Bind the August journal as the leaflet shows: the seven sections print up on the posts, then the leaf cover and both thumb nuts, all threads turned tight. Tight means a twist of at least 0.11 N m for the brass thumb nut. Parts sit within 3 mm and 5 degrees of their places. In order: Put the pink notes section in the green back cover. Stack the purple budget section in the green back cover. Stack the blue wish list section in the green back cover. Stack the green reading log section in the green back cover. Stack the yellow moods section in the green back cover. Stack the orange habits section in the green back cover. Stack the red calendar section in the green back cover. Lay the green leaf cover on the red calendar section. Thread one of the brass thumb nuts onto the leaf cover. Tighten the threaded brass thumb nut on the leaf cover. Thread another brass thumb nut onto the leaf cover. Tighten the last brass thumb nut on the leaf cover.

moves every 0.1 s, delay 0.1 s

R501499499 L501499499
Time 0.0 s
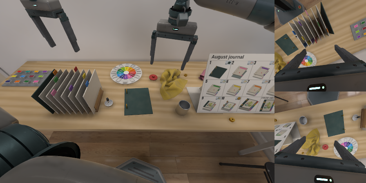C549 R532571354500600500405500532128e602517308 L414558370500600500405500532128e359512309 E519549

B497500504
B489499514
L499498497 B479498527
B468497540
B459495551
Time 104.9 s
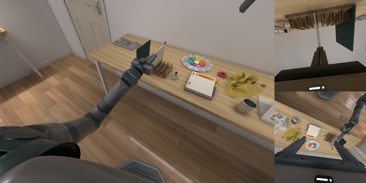C549 R585518335492594532406482529128e640500262 L527586408557501582417500557003e432637314 E519549

L500447496502500500500e507477531
L510453484504501505500
L522465470506503511500
L533483456508504516500
L539495448510505519500
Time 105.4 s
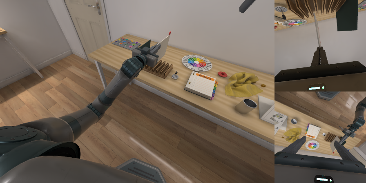C549 R585518335492594532406482529128e640500262 L531569402558501582419492558003e436629325 E519549

L542503444510505520500
L543505443510505521500
L544506443510505521500
L544506443511505522500
L544507443511505522500e540488507
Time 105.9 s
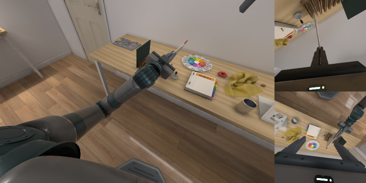C549 R585518335492594532406482529128e640500262 L549571380561508579429461559003e447627328 E519549

L544507443510505522500e543485507
L543507443510505522500
L543507443510506522500
L543508444510506522500
L543508446510505521500
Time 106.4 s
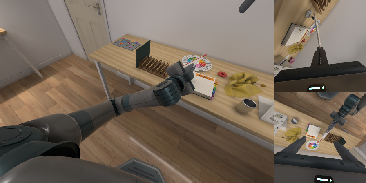C549 R585519335492594532406482529128e640500262 L565574359563515577447436556003e466622330 E519549

L543511451511504521500e551481496
L543513459513503520500e546480496
L543518473515502519500e536482497
L543523487517500517500e527485497
L541528504519499514500
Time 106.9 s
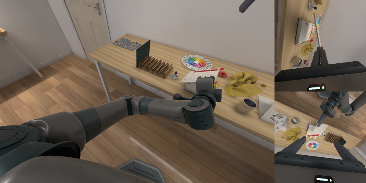C549 R585518335491594532406482529128e640500262 L585580340560520577474414543003e486614329 E519549

L540532518521498512500
L538535530522497510500
L536537535521497508500
L529538532518497507500e505497499
L521537525514498505500e504500497
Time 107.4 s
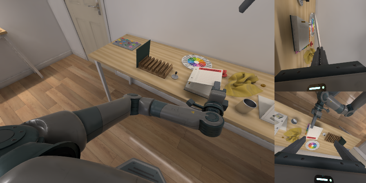C549 R585518335492594532406482529128e640500262 L600593348555508583487402518003e491611328 E519549

L512535515e501504496
L505532508
L501522503
hold
hold
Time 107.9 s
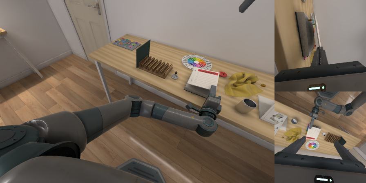C549 R585518335491594532406482529128e640500262 L606607354553500585491401505003e491612326 E519549

hold
hold
hold
L498500499
L497502499501499501500
L497504498
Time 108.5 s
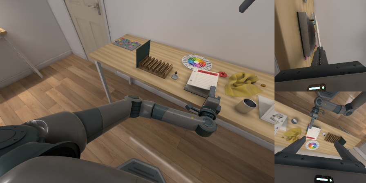C549 R585518335491594532406482529128e640500262 L606608354553500585491401506003e491613326 E519549

L498504498
L499504498
hold
L500501499
L500500500
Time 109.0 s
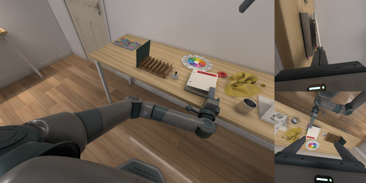C549 R585518335491594532406482529128e640500262 L606610354552500585492400505003e491614325 E519549

L499499501
L498499501
hold
L497499500
L497498499
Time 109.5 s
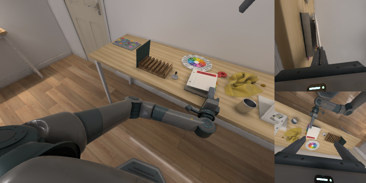C549 R585518335491594532406482529128e640500262 L606610354552500585492400505003e491614325 E519549

L497498498
L498498498
L499499498
L500500498
L500501498
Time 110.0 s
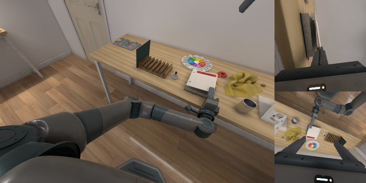C549 R585518335491594532406482529128e640500262 L606610354553500585492400505003e490614325 E519549

L500502499
L500503500
L499503501
L498502501
L497501500
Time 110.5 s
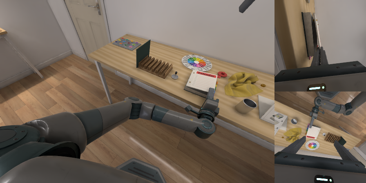C549 R585518335491594532406482529128e640500262 L606612354552500585492400505003e491614325 E519549

L497501499
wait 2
L499499499
hold
L499500499
L499501499
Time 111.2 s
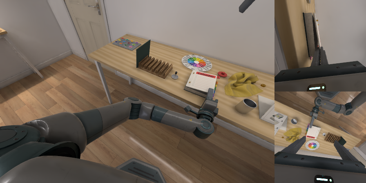C549 R585518335491594532406482529128e640500262 L606613354552500585492400505003e490615325 E519549

hold
hold
hold
L498496500498500497500
L498493500497500495519
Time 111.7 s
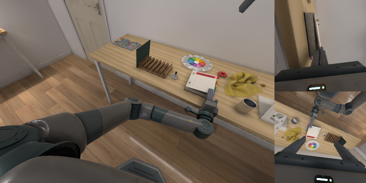C549 R585518335491594532406482529128e640500262 L606613354552500585492400505003e490615324 E519549

L498491500497500494500
L499492498497500495500
L506495490
L511495480e516499489
L508491469e517500488
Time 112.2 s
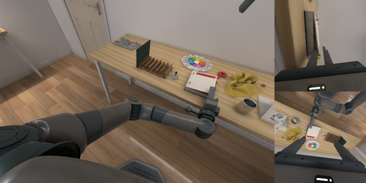C549 R585518335491594532406482529128e640500262 L607611353553500585486401509022e491616323 E519549

L498483465499500499500e511501491
L482470478498501496500e496500503
L468458495496502493500e481497516
L459450512495502491500e471493526
L456447521494502490500e467491530
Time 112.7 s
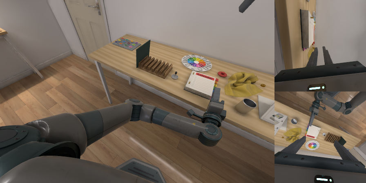C549 R585518335491594532406482529128e639500262 L602601345554501584481403513022e492616323 E519549

L456446524494502489500e466489529
L456445525494502489500e466488528
L456444525494502489500e467486527
L455445525493502489500e467485526
L455445525493502489500
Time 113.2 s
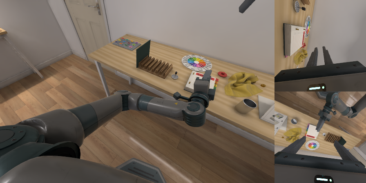C549 R585519335491594532406482529128e640500262 L585579355557501582468408523022e478611334 E519549

L455445526494502489500
L456446525494503489500
L456445525494503489500e467480522
L456445525494502489500e469478521
L455445525494502489500e468476520
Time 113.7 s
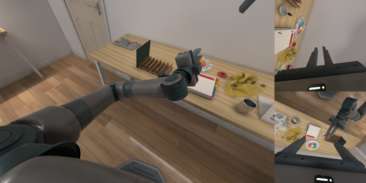C549 R585519335491594532406482529128e640500262 L567558365560500580456417533022e465604344 E519549

L455445525494502489500e468476519
L454447525493502488500e466478517
L450454527492502487500
L446464529491502486500
L442484531489501484500
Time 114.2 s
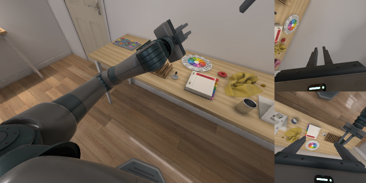C549 R585518335491594532406482529128e640500262 L549537376562498578444429543022e452595351 E519549

L440503531488500483500
L443524529488499483500
L447539527489498484500
L451548524489498486500
L453552522489498486500
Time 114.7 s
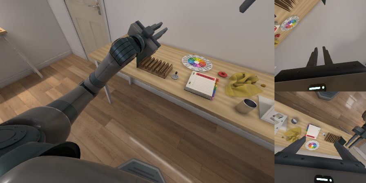C549 R585518335491594532406482529128e640500262 L527543389562497579431451553022e430604346 E519549

L454553521489498486500
L455555522489498486500
L455555522489497486500
L455555522489497486500
L455555521489497487500e462523451
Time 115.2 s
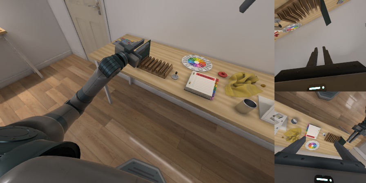C549 R585518335491594532406482529128e640500262 L508565398559498580422475557022e410622326 E519549

L456554522489498487500
L460550523490498488500
L468544525491498489500
L484530526494498492500
L499516525
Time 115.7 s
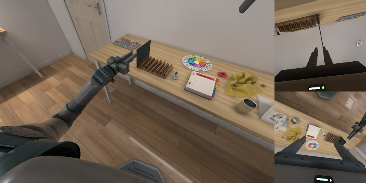C549 R585519335492594532406482529128e641501262 L493586408557500582418497557022e397629309 E519549

L506506518
hold
hold
hold
hold
